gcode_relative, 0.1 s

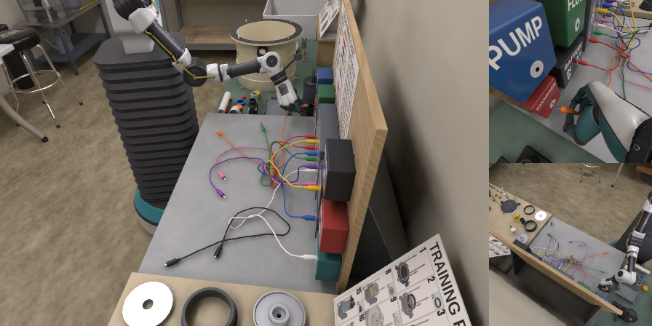R 615 -321 857, 56 15 -81, -9 -97 -24, 1, tips 17 34 106, 19 57 108, 7 45 62, -10 43 55, -22 42 51. Base. Camera 306 -1494 1583, 4 77 -64, 99 -10 -5

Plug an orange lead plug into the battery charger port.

G91 G1 X4.9 Y-1.6 Z-7.8 A0.3 B0.3 C-1.3 S0.0
M100 (thumb) -1.0 -5.0 3.0
M100 (index) -1.4 4.0 3.0
M100 (middle) 0.0 0.8 -1.7
